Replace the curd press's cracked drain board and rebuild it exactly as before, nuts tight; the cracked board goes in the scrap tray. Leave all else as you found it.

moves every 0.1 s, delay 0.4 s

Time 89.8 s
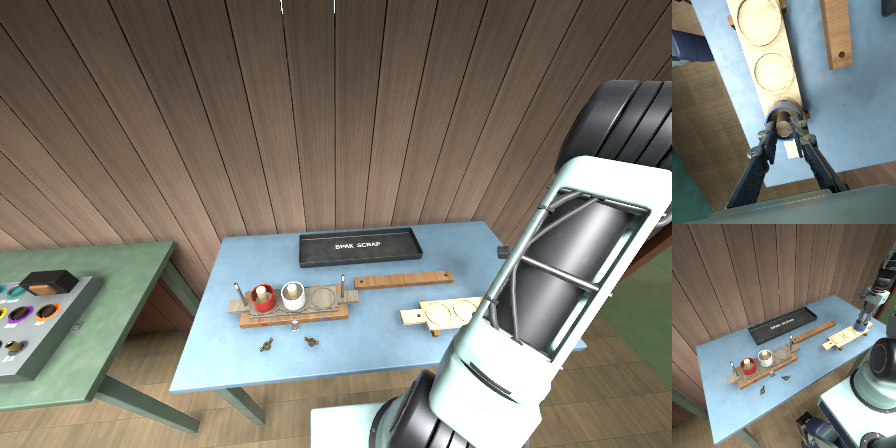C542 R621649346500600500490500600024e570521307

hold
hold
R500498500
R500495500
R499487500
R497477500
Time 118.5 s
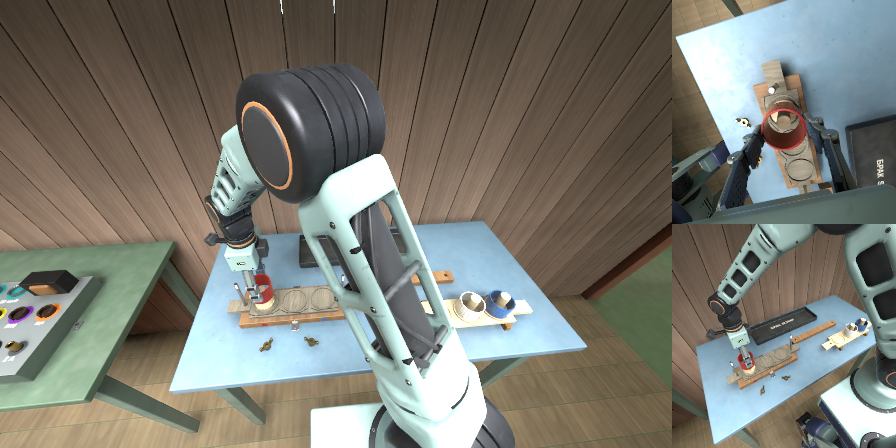C542 R447639348500600500490500599066e499515299

R553490497
R553491497
R553491497
R554491497
R553491497
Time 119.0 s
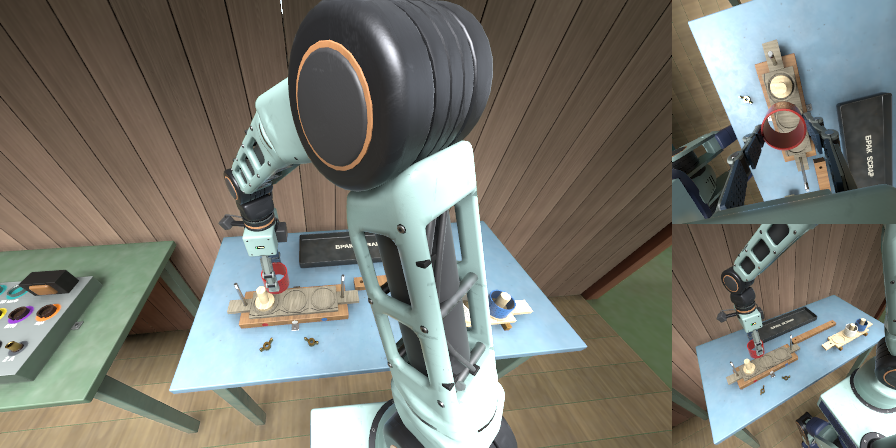C542 R463628347499600500490500599066e510508292

R554494497
R554498497
R553502497
R553505498
R551511498
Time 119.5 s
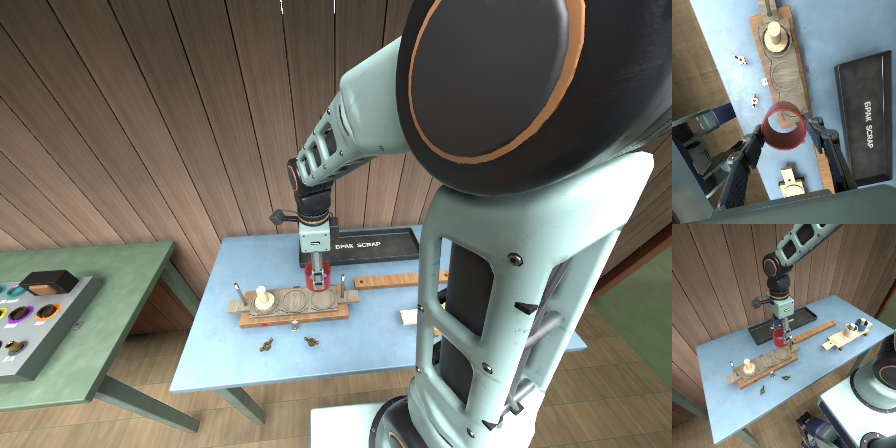C542 R495622346499600500490500599066e526502279

R550517497
R551520497
R551520497
R550520497
R549520497
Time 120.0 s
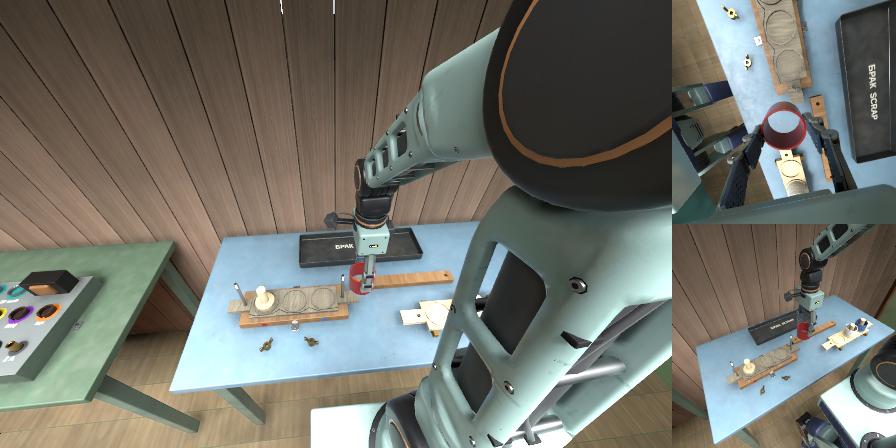C542 R523626345499600500490500599066e531501277

R550520497
R550519497
R550520497e512509527
R548520498e514511527
R540520498e516511524
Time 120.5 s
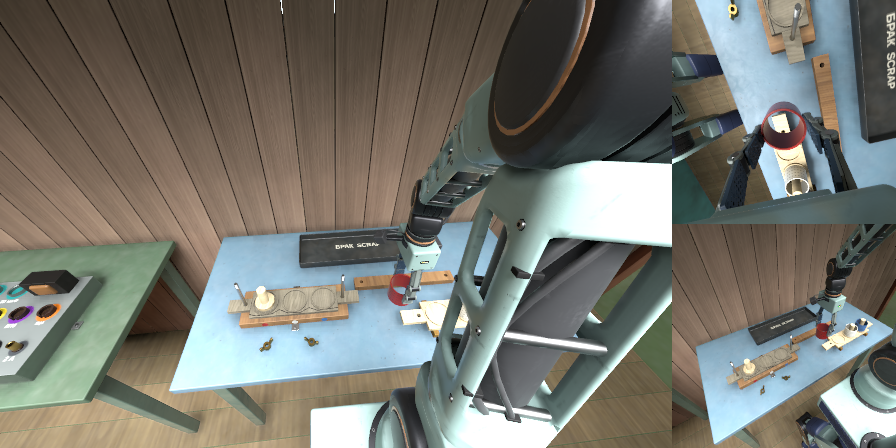C542 R550637343499600500490500599066e535503286

R531519498e516511521
R517515499
R505509500
R500504500
hold
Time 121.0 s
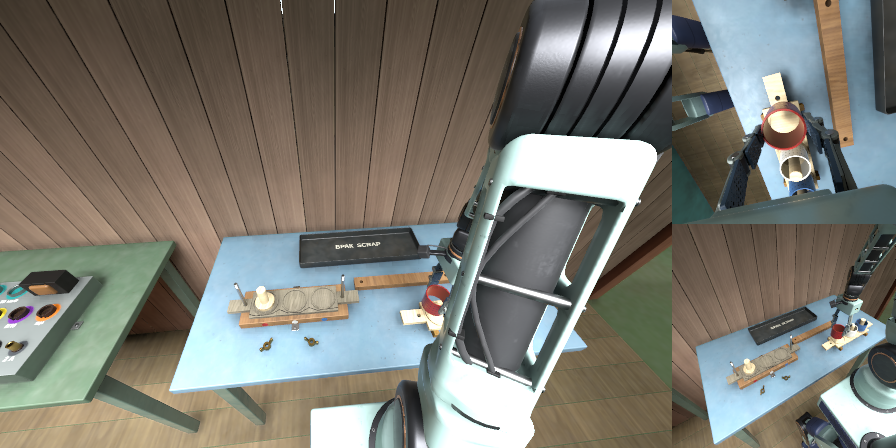C542 R574648342500600500490500600066e543509300

R500500500
hold
R500501500
R500503500
R501506499
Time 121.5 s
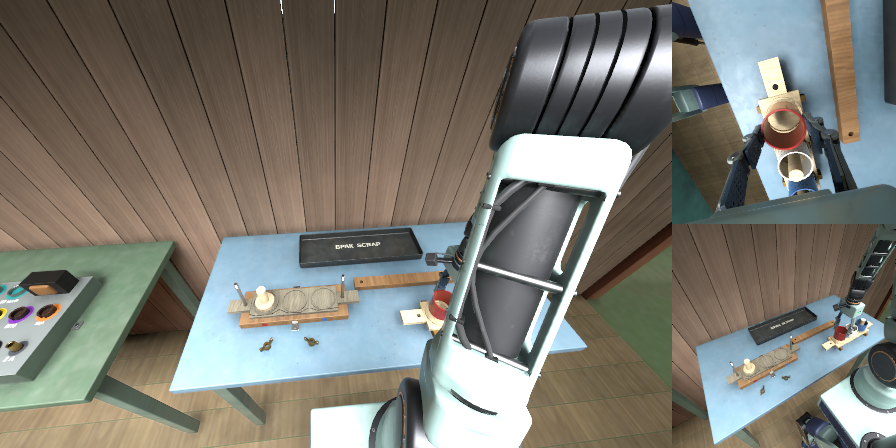C542 R577651342500600500490500600066e545510302

R501510499
R500512500
R500510500
R500506500
R500502500
hold
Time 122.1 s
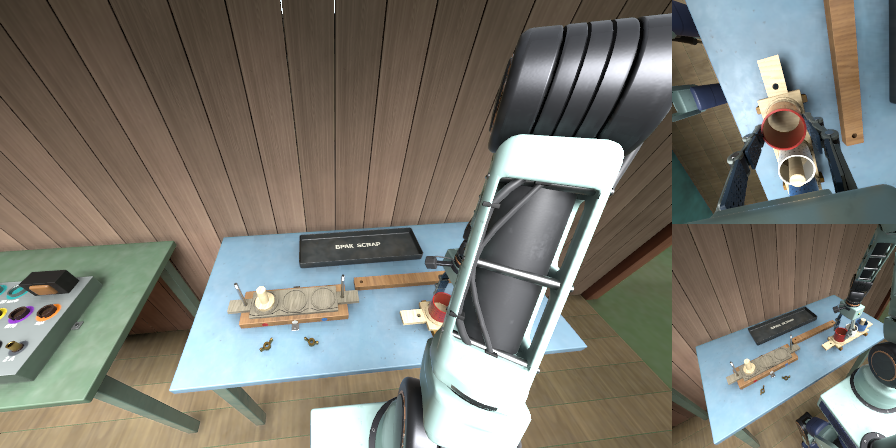C542 R578655342500600500490500600066e546511304

hold
R500501500500500500519
hold
hold
R500500500
hold
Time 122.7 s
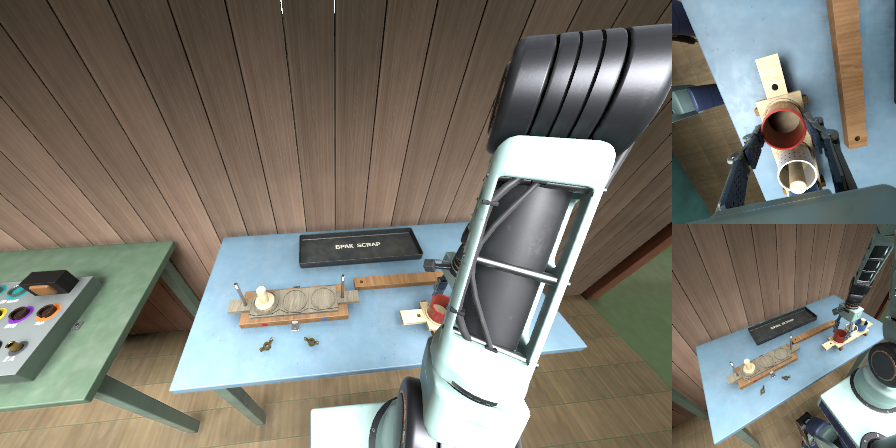C542 R578657342500600500490500600066e547513306

hold
R500498500
R500495500
R500487500
R500476500
R492470501500500500460
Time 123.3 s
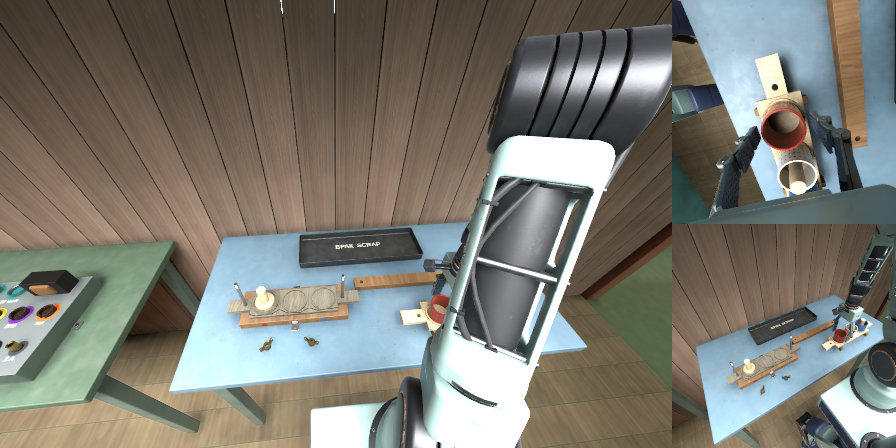C542 R578657342500600500490500600085e547513306

R478470502499500500460
R464475502499500500460
R453482502
R448487503
R446488504
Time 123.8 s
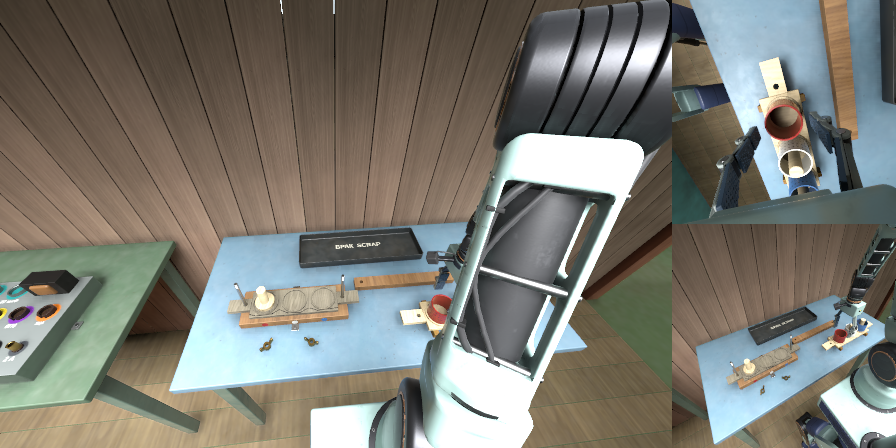C542 R576648342500600501490499600084e543509299

R446488504
R446488503
R446488503
R446488503
R445489504
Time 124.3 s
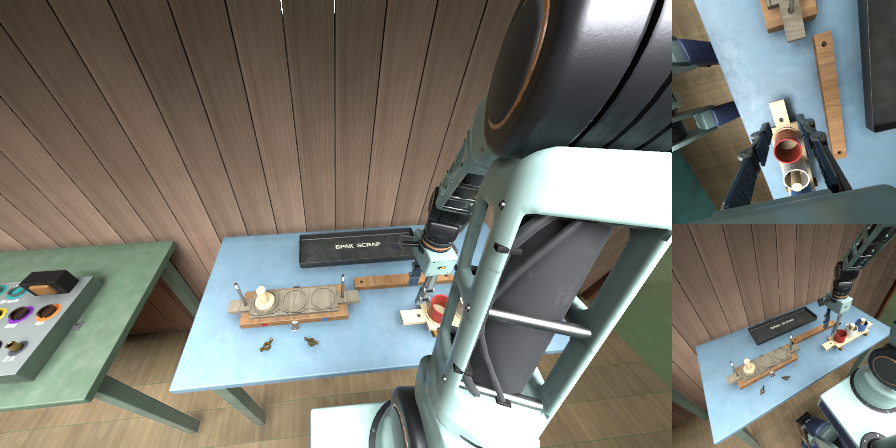C542 R549637343501600500490500599044e533503285

R446490503
R447493503
R445496504
R445499504
R446502503
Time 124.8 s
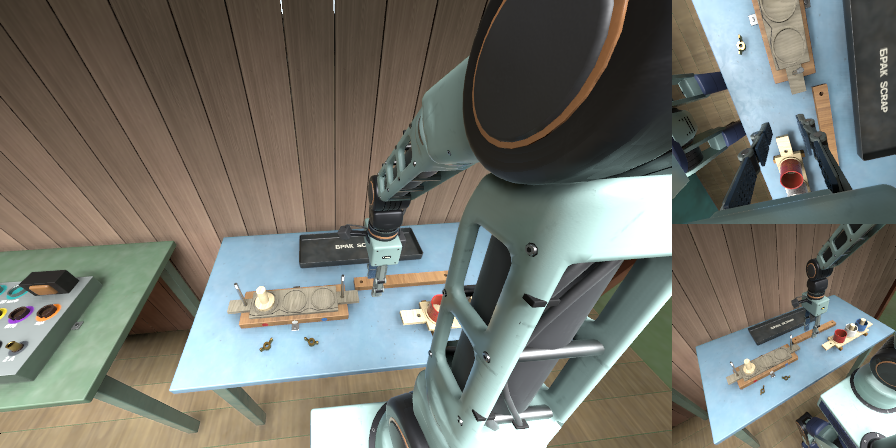C542 R520631345501600500490500599044e528502280

R446504503
R446505503501500501500e477508513
R445505503
R445505503
R446505504
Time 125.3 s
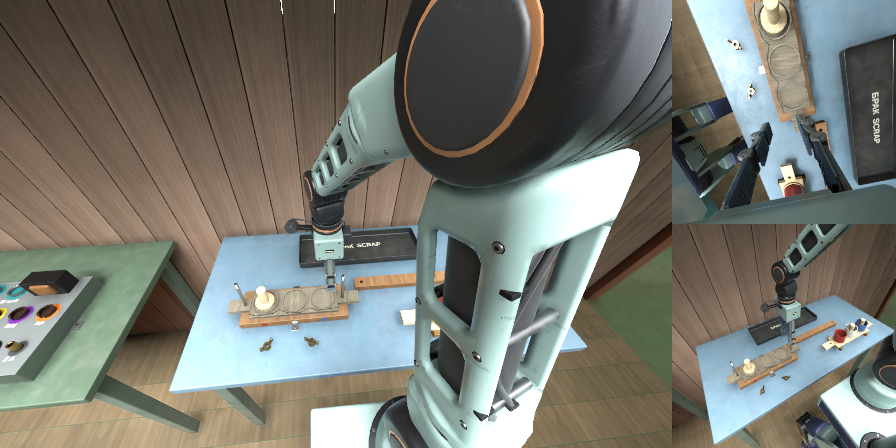C542 R491630346501600499490501599044e519505287

R446506504
R451508503
R460513502
R475515501
R489512501
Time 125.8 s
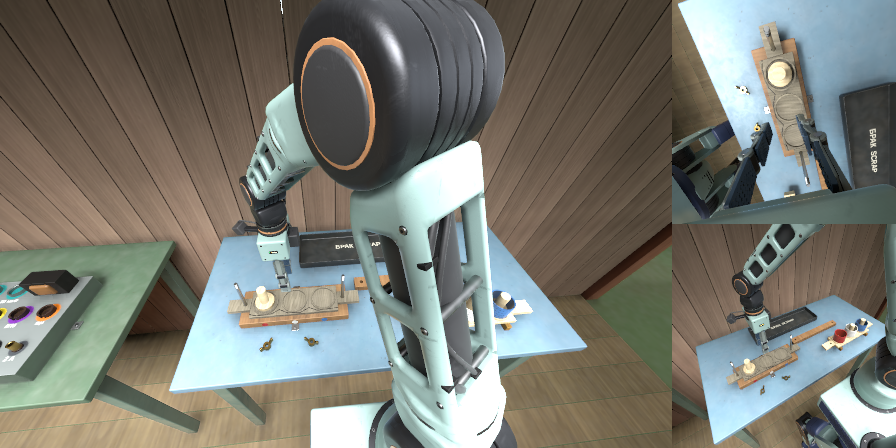C542 R464632347501600500490500600044e508509293

R498507501
hold
hold
hold
R500504500
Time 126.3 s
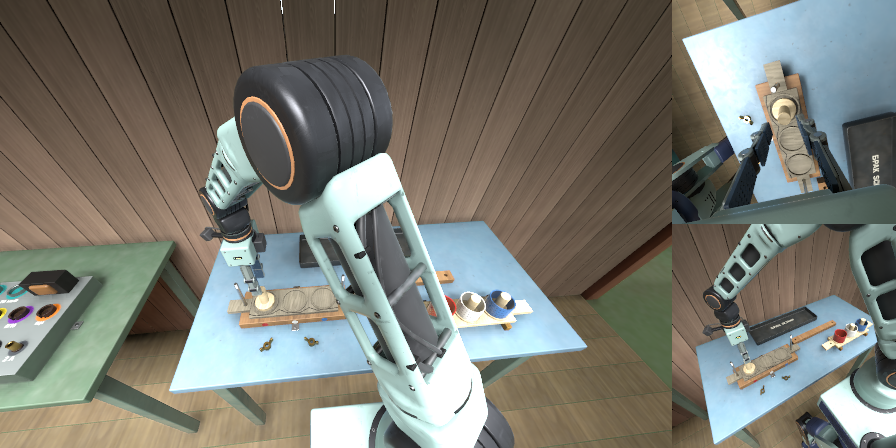C542 R446638348501600500490500599044e497516299

R500508500
R500516500
R500521501
R500518501
R500511500
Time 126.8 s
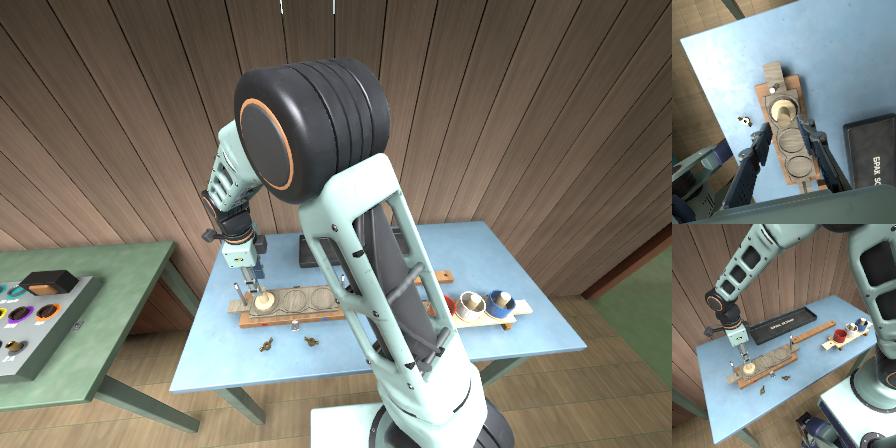C542 R446640348500600500490500600044e497517300

hold
R500501500
hold
R500500500500500500474
hold
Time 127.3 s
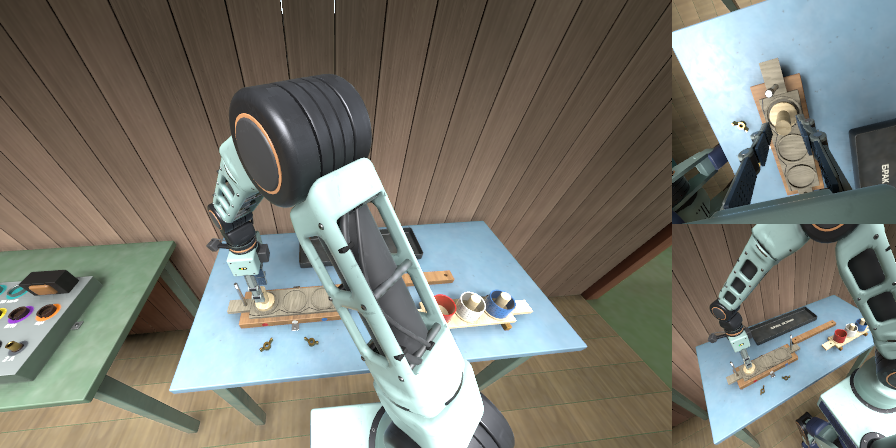C542 R446648348500600500490500600044e494520303

hold
hold
hold
hold
hold
R500500500500500500490
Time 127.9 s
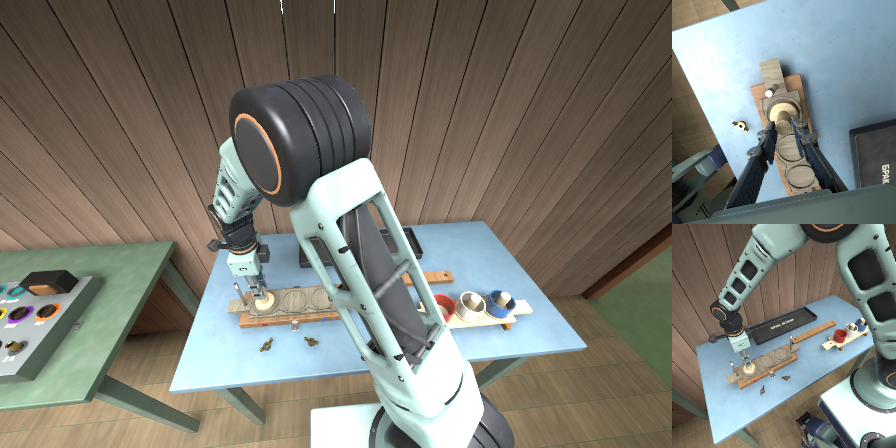C542 R446648348500600500490500600025e494520303

hold
hold
hold
hold
R500497500
R501492500
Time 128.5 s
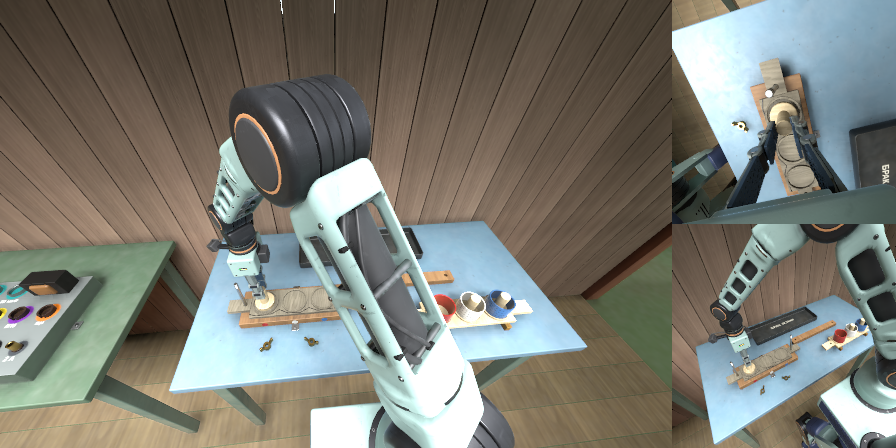C542 R446648348500600500490500599024e494520303

R506481500
R514472500
R528470498
R540473497
R546475497
R548476497
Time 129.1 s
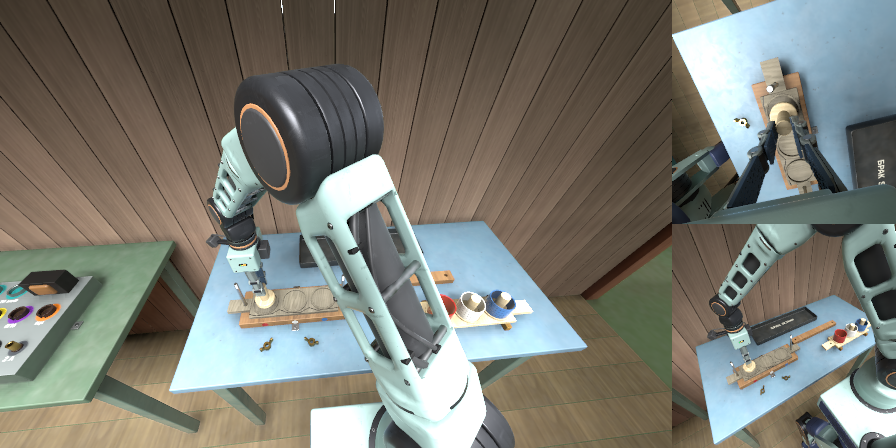C542 R449640348500600500490500600024e498516300

R548476497
R550475497
R549475497
R549476498
R549481498
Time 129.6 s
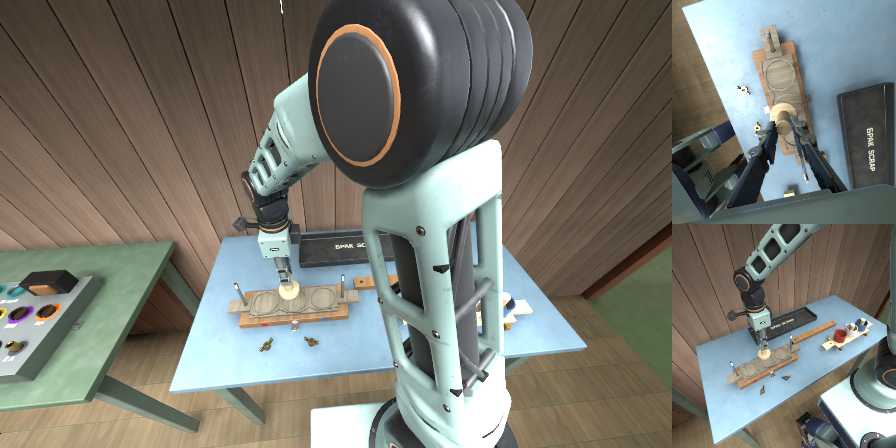C542 R470628347499600501490499599024e512508291

R551486497
R553493497
R552499497
R553505497
R553509497
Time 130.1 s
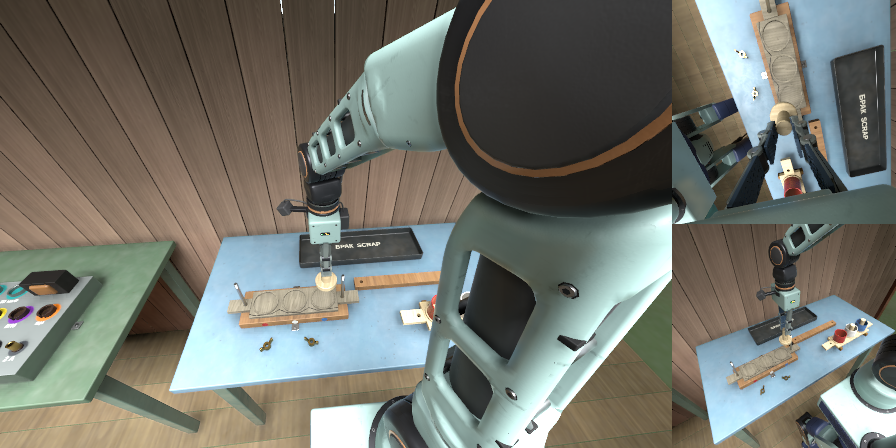C542 R500615346499600501490499599024e528501275

R553511497
R553511497
R554511496
R552510497500500499500
R552511497
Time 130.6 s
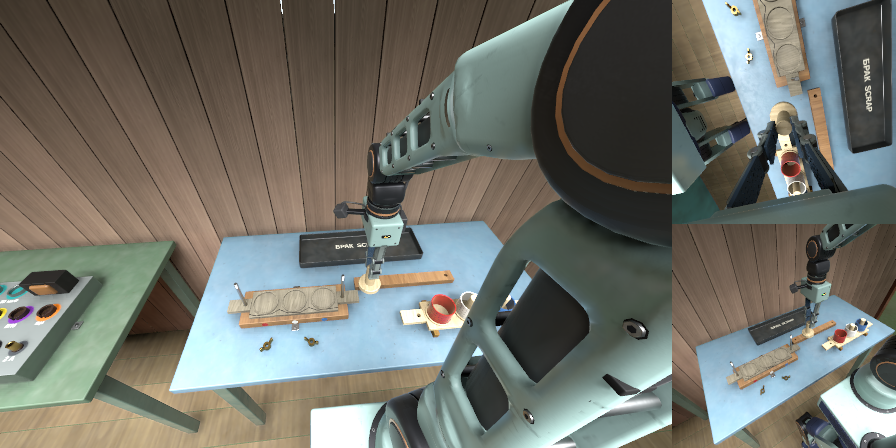C542 R525617344499600500490500599024e532501271

R554512497
R553511497
R550510498500500499500
R543513498e504506525
R534515498
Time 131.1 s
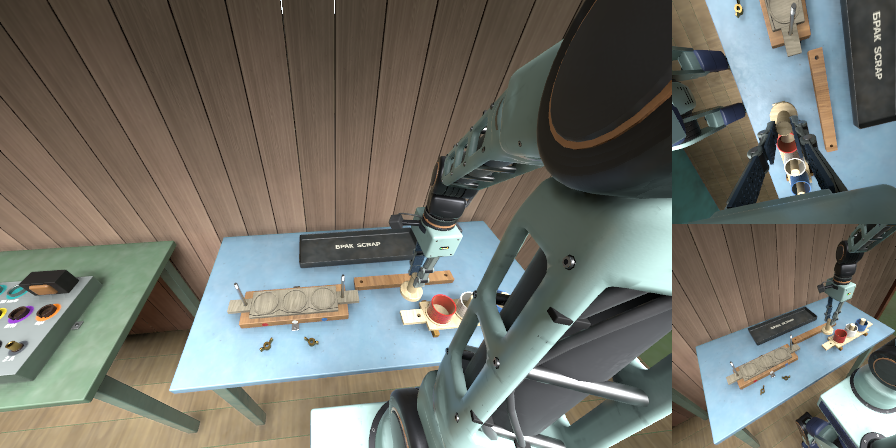C542 R554624343499600500490500599024e535501274

R518512499
R506508500
R500504500
hold
hold
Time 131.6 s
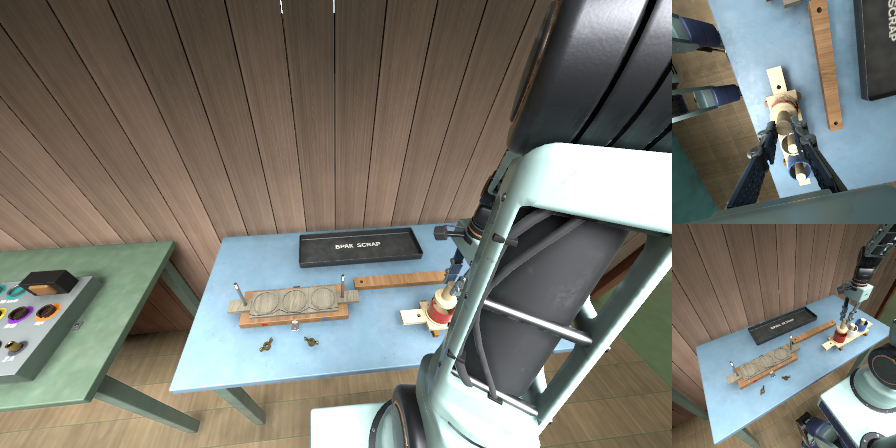C542 R577631342499600500490500599024e538504288

R500503500
R500506500
R500509500
R499512500
R500515500
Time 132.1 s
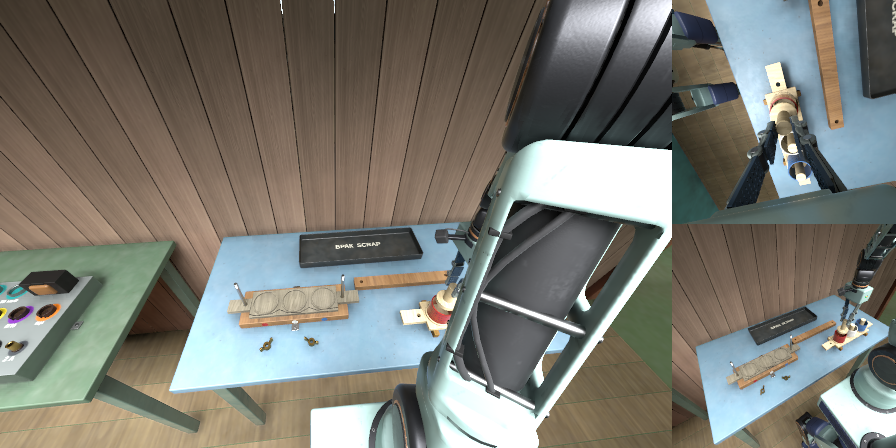C542 R577632342500600500490500599024e538504289

R500517500
R500520500
R500522500
R500521500
R500516500
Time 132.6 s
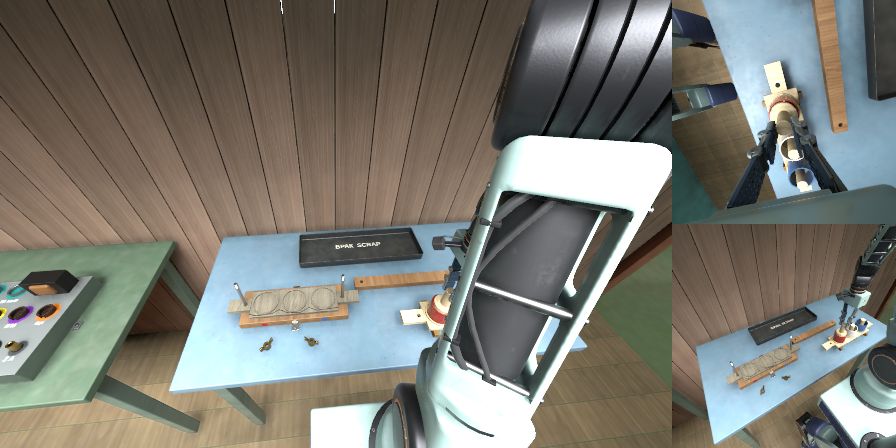C542 R577638342500600500490500599024e539506293

R500510500
R500506500
hold
hold
R500500500500500500520
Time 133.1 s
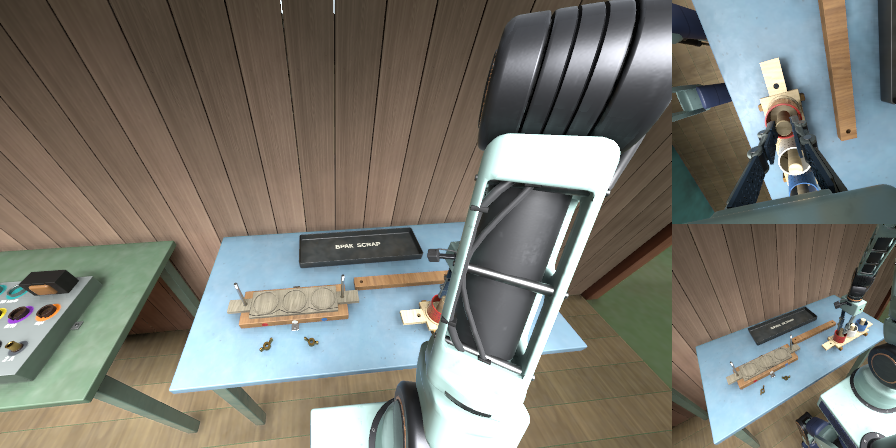C542 R577649342500600500490500599024e541510302

hold
hold
hold
hold
R500497500
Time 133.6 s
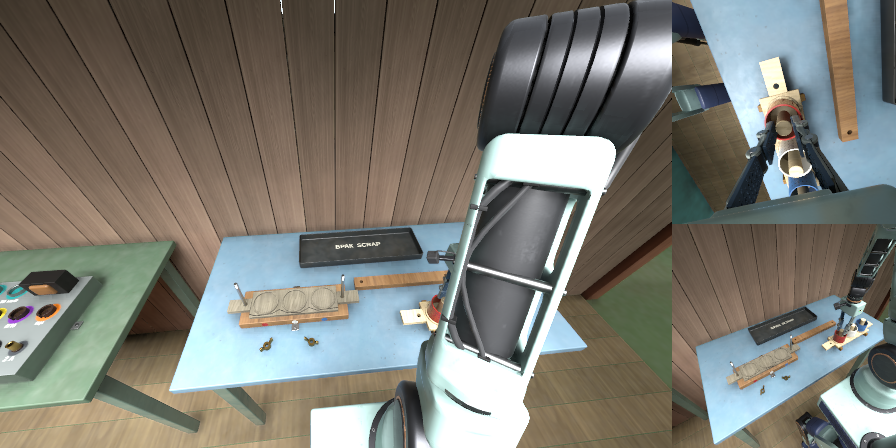C542 R577649342500600500490500599032e542510302

R499491500
R497480501
R492472501500500500540
R476475502500500500540
R459481504500500500540
R448488505499500500540
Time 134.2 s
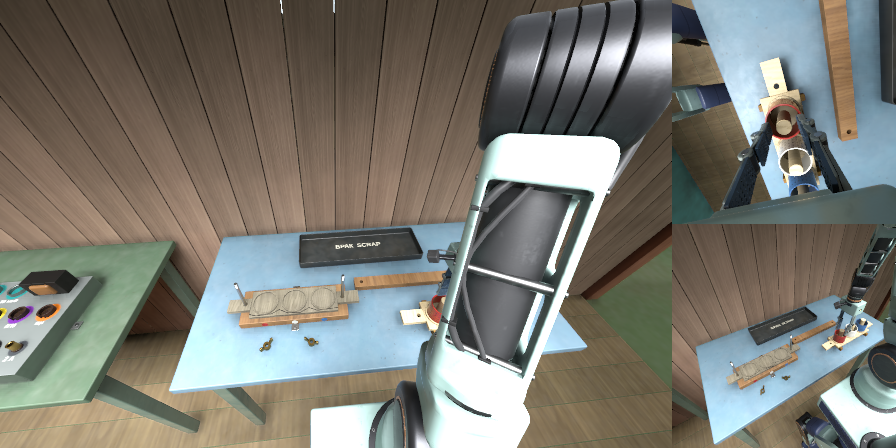C542 R577646342500600500490500600044e540508298

R445491505499500500540
R445492505500500500540
R445492504500500501540
R444492504500500501529
R444492505
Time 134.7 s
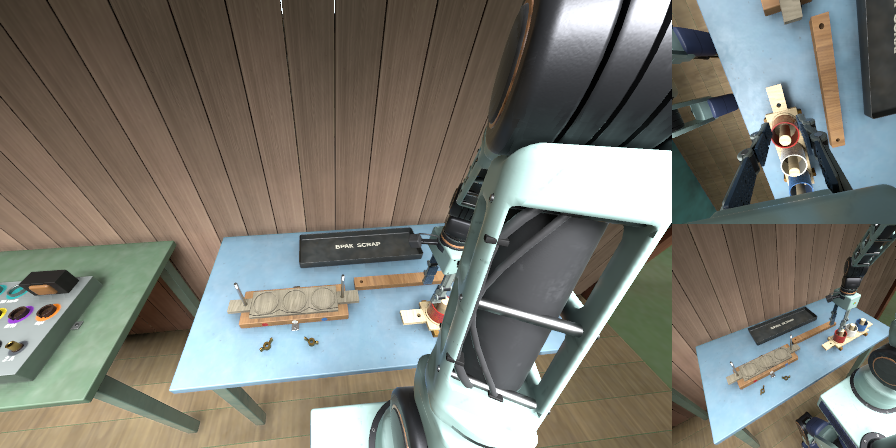C542 R561636343500600500490500600049e535504288

R445492506
R445492505
R444494505
R444496505
R446503505
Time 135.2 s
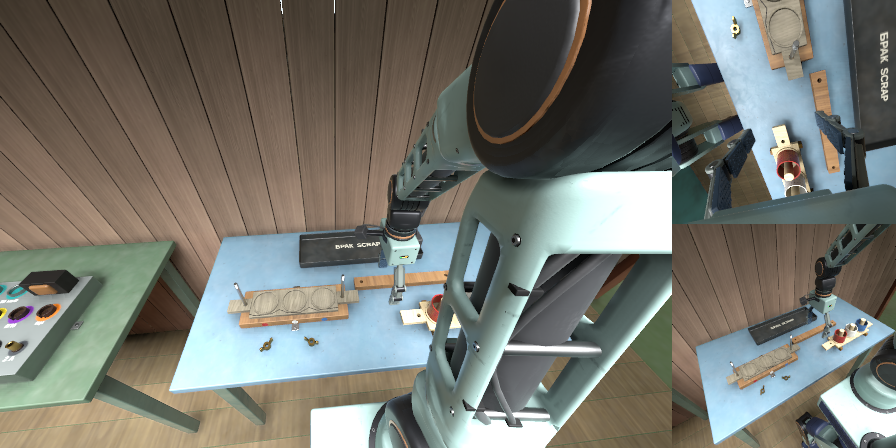C542 R532632345501600500490500599103e529502281

R448511505e476507516
R448520505
R451526504
R453528504
R454529504
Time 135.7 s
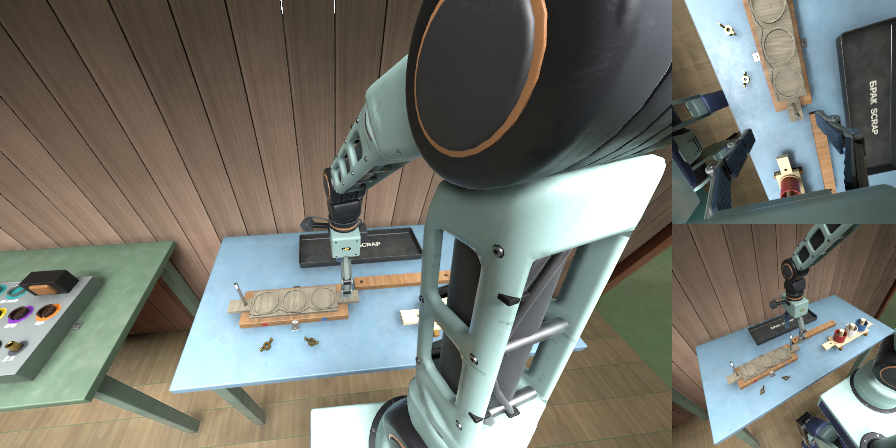C542 R499630348501600500490500600103e519504286

R462530504
R473528503
R486521502
R495512500
R500504500
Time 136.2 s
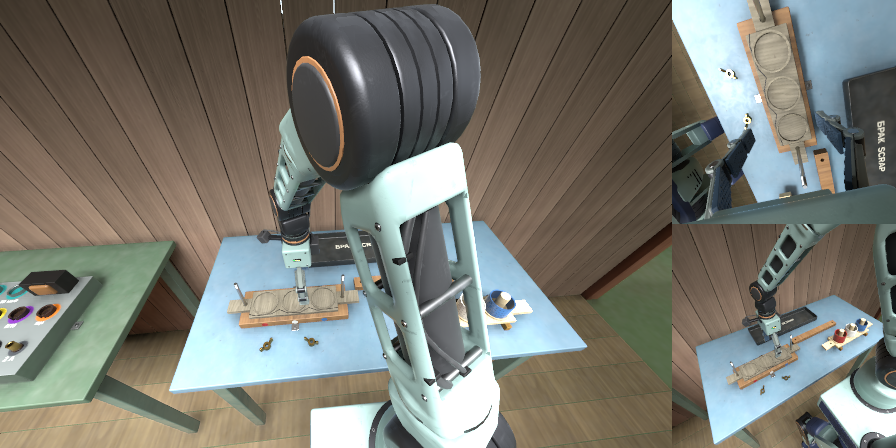C542 R476643350501600499490501600103e506511296

hold
hold
hold
R500503500
R500507500
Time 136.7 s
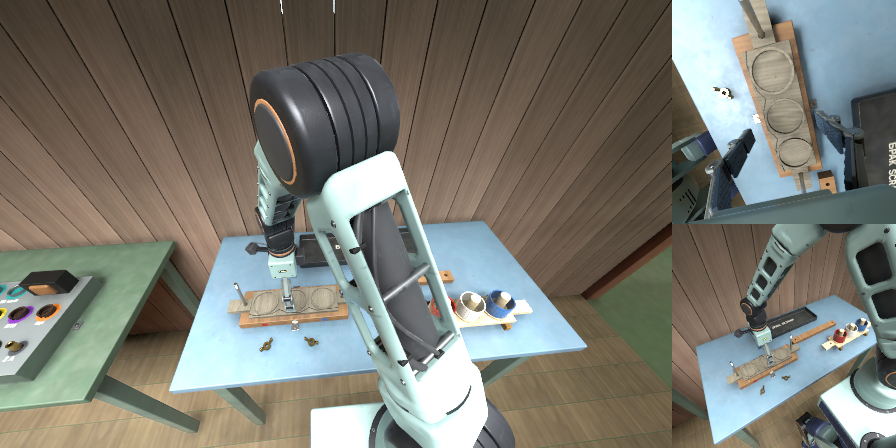C542 R468652350501600500490500600103e499516302

R501515500
R501522500
R500525501
R500522501
R500515500
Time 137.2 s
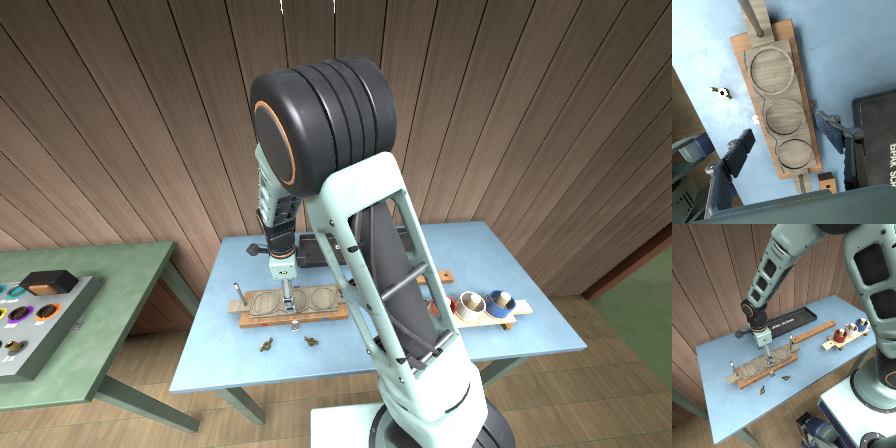C542 R468654350500600500490500600103e498517302

R500508500
hold
hold
R500500500500500500460
R500500500500500500460
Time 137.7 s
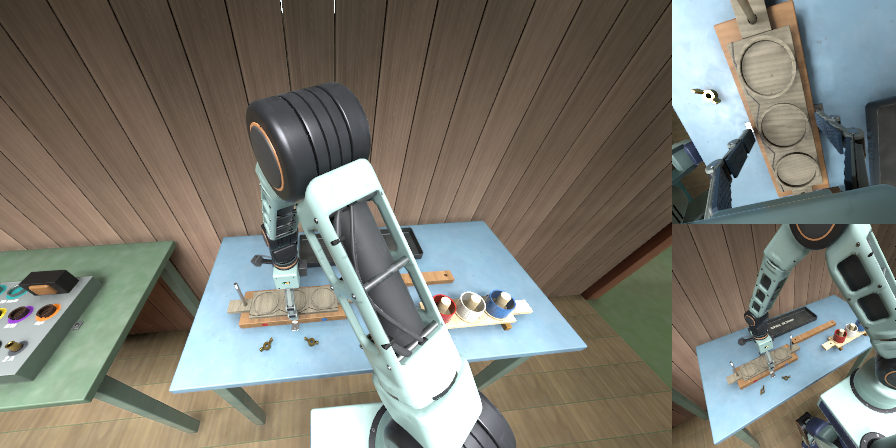C542 R468665350501600500490500600103e494523309

R500500500500500500460
R500500500500500500460
R500500500500500500490
R500500500500500500490
R500500500500500500490
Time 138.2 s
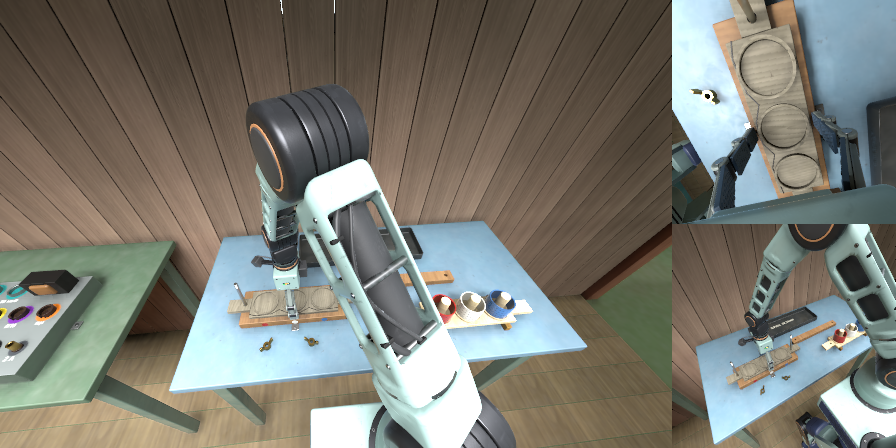C542 R469665350500600500490500600088e494523309

hold
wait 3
R500497500
R500492500
R500481501
R500472500e508485483
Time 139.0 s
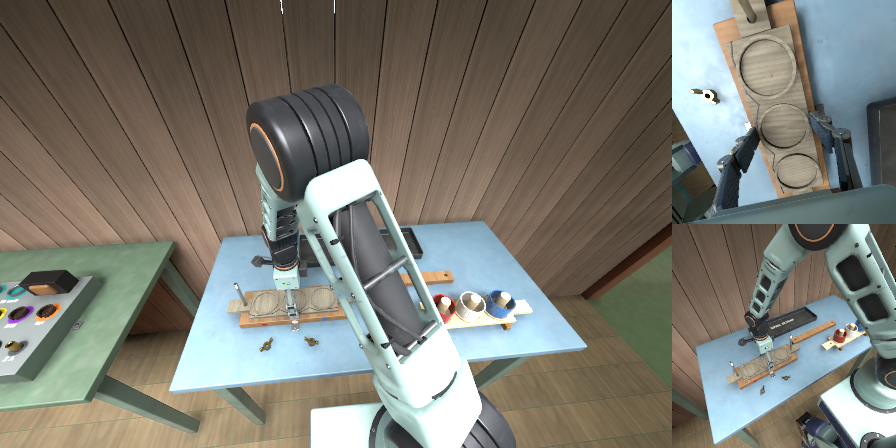C542 R469665350500600500490500600085e494523309

R500466500e510484481
R500463499e512483481
R500463500e513485482
R500465500
R500464501
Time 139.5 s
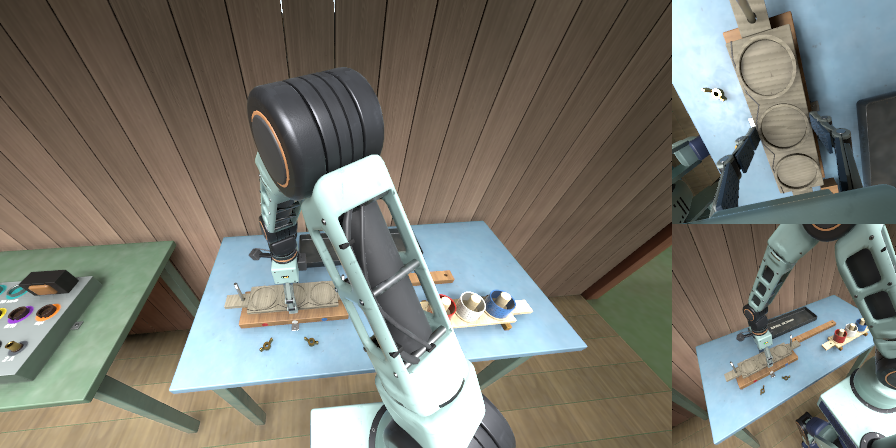C542 R469657350500600500490500599085e497519305

R501465501
R505465505
R511470512
R522483524
R532498533
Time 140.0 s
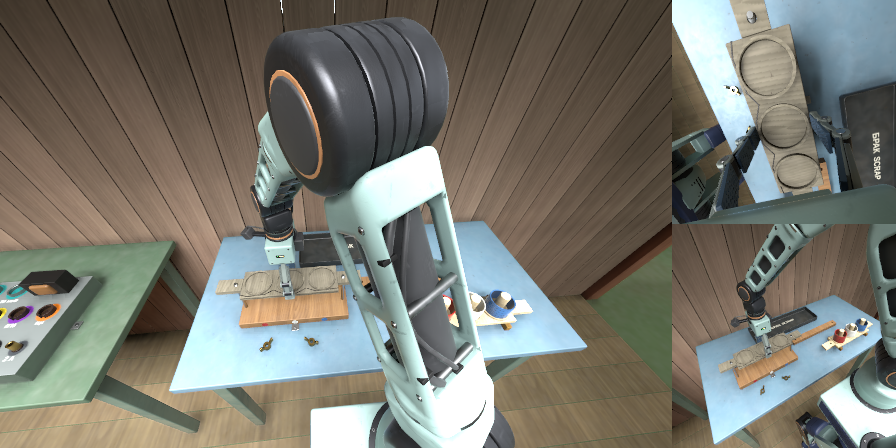C542 R469637351500600500490500599085e504511295

R537509538
R537514538
R535517537
R534519536
R534520535
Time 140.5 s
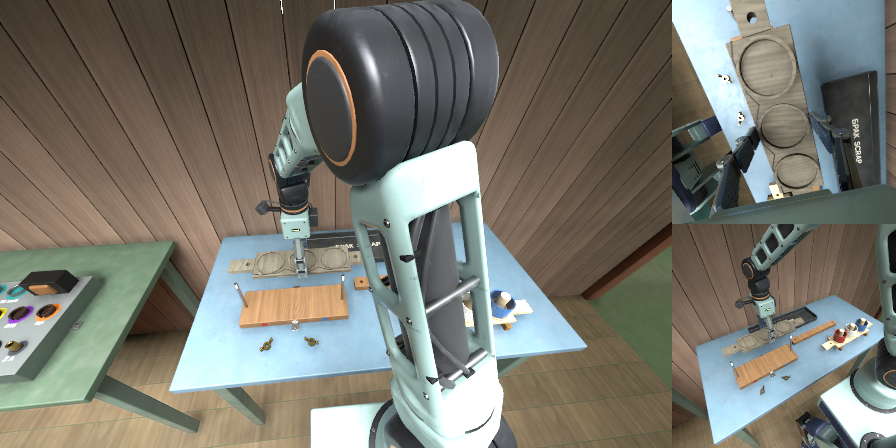C542 R479628362500600499490501599085e510509295

R534521535e503518529
R534521535
R534521536
R534521535
R534521534
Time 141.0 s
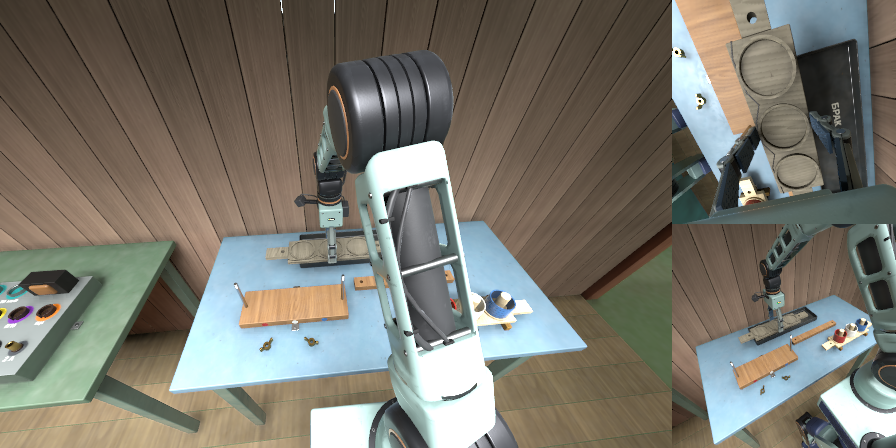C542 R500640384500600499490501599085e512519314

R534521534
R533521535
R527521529
R520520521
R511515512
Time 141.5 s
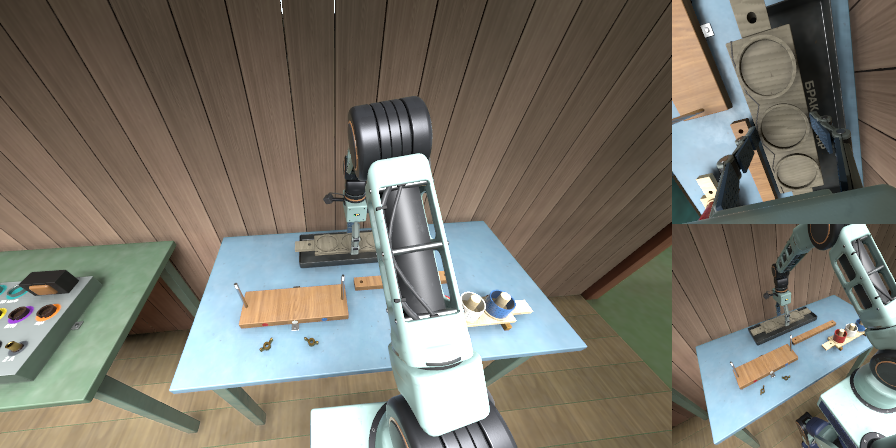C542 R518652403500600499490501599085e519533331

R504508505
R499502500
hold
hold
R500499500
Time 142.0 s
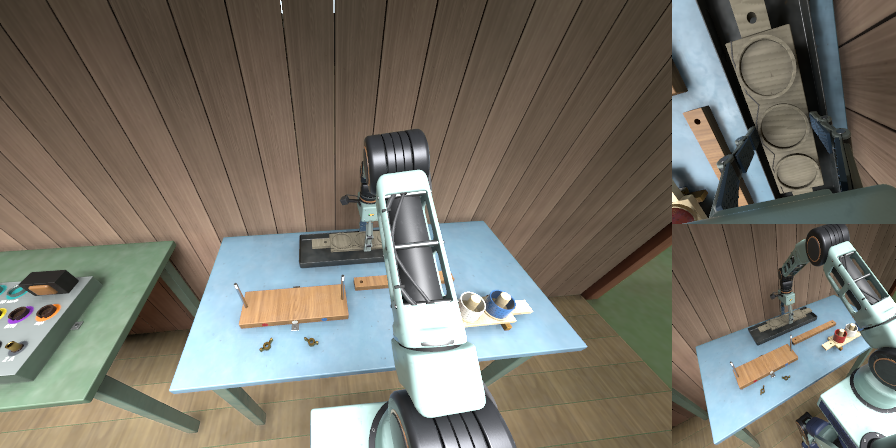C542 R527661413500600499490501599085e524544339

hold
R498500500
R494501500
R489504501
R487508501500501500500
R491515501
R497520500e495512506
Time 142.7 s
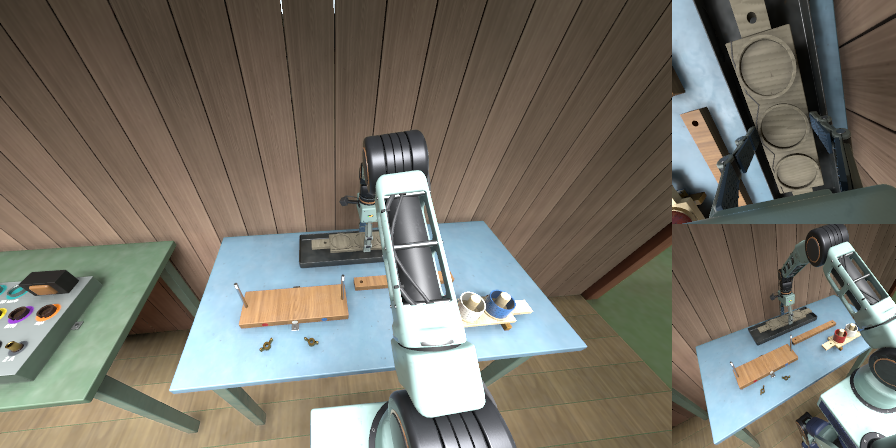C542 R526662413500600500490500600085e523545340

R500517500
R500512500
R500506500
R500504500
hold
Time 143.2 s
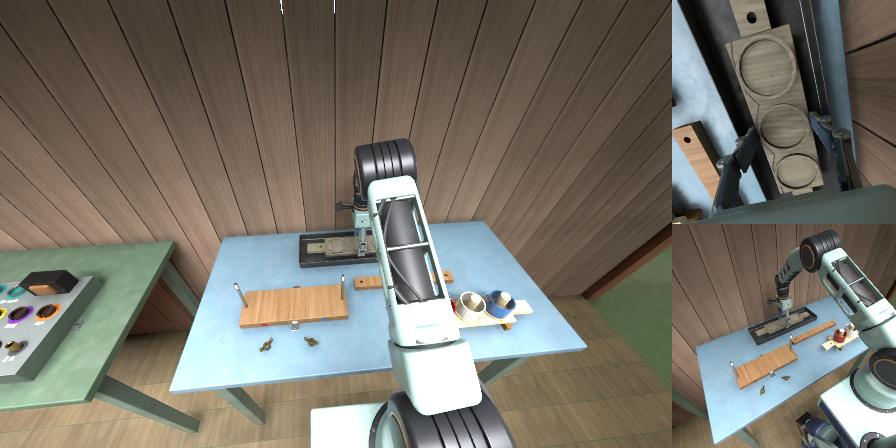C542 R522670413500600500491500600085e521550342

hold
hold
R500500500
hold
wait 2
R500499500
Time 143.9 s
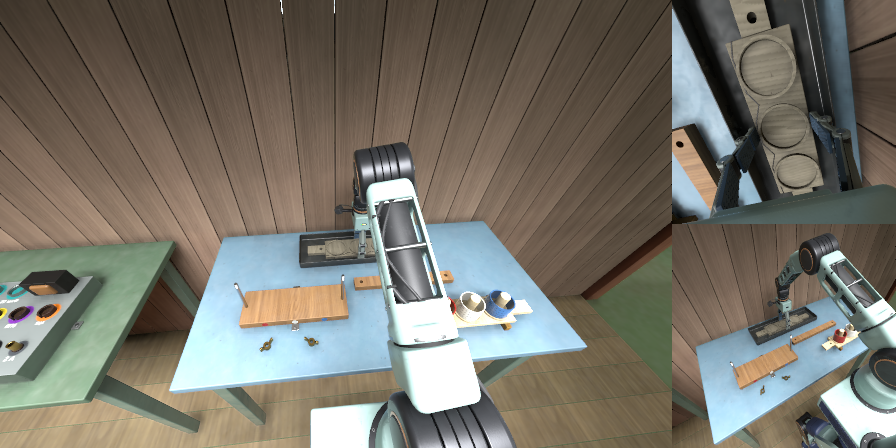C542 R522671414500600500491500600085e521551343

hold
hold
hold
R500500500500500500510
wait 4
R500498499
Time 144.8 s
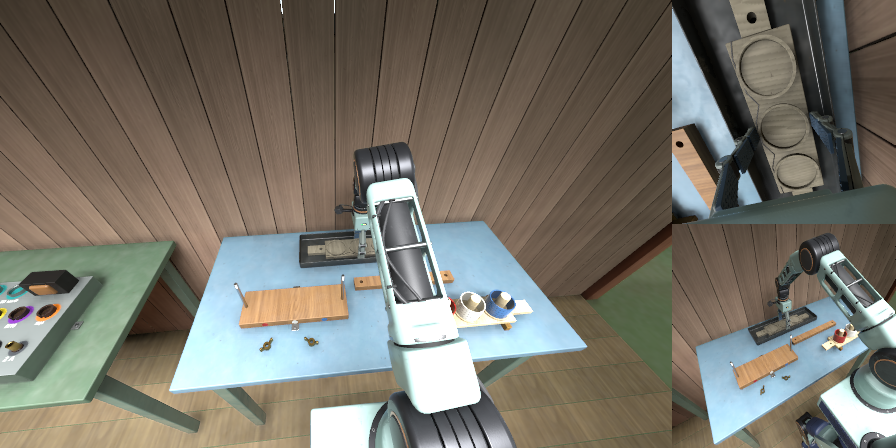C542 R522671414500600500491500600092e521551343

R500494499
R500484499
R502474498500500500508
R510469490
R521471481
R530478473
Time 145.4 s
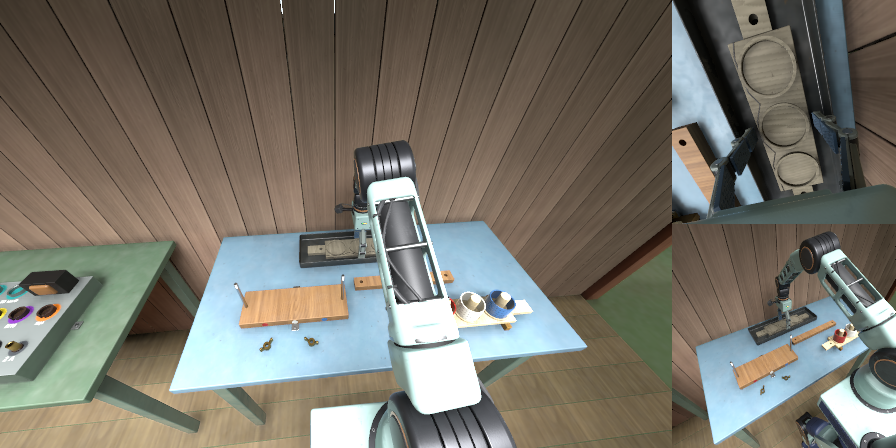C542 R522670413500600500491500600095e521550342

R536485468
R538488465
R538487465
R538487465
R539487465e515480479
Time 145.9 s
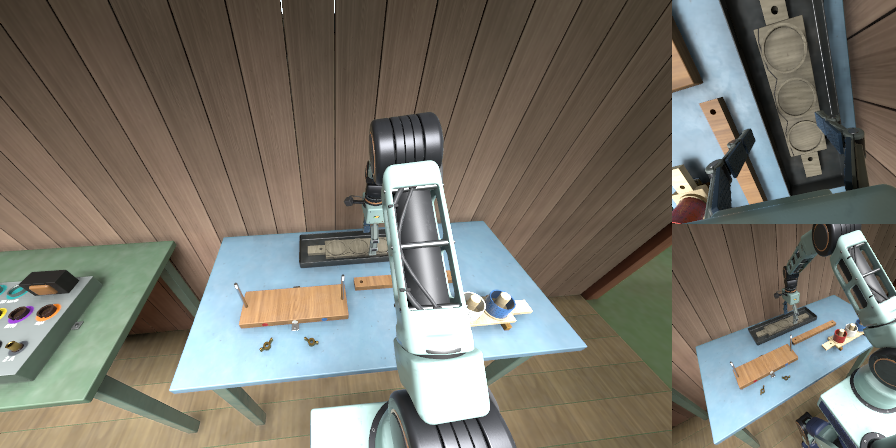C542 R534655402500600501491499600103e527533332

R538488465e514482479
R537488466e514484479
R539487464499499500500e515484478
R539487464
R538488465
